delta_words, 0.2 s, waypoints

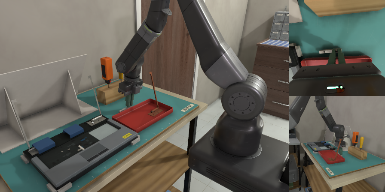R -76 482 930, -12 99 11, 67 0 74, 7. Base. Camera 1325, 0 43 90, 100 1 0

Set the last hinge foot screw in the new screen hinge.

R left 2 up 16 near 5 tipaway 0 close 7 B500500500
